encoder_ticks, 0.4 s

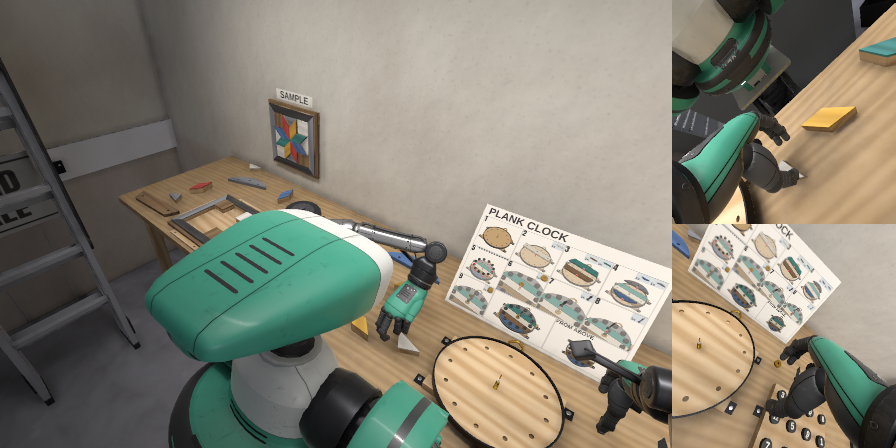R joints 116 108 -73 124 93 -81 16, 399 -427 181, -1 0 -100, 100 2 -1, 65, tips 15 7 125, 24 87 125, 6 87 125, -10 40 66, -22 40 59. L joints 108 13 -93 85 129 -104 -112, 395 -17 57, 1 0 -100, 99 -13 1, 45, tips 15 -17 124, 23 -77 126, 6 -77 126, -10 -41 66, -22 -39 59. Torso joints 172. Base. Camera -143 -274 764, 63 53 -57, 65 -76 2
3363,3274,1212,3454,3107,1129,2229,65,15,7,125,24,87,125,6,87,125,-10,40,66,-22,40,59,3272,2194,994,3010,3510,863,772,45,15,-17,124,23,-77,126,6,-77,126,-10,-41,66,-22,-39,59,172,0,0,2048

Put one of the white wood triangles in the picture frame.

3362,3274,1210,3455,3107,1131,2229,65,15,6,125,24,86,125,6,87,125,-10,40,65,-21,40,59,3264,2073,992,2898,3482,806,672,45,15,-17,125,23,-77,126,6,-77,126,-10,-41,66,-21,-40,59,173,0,0,2048
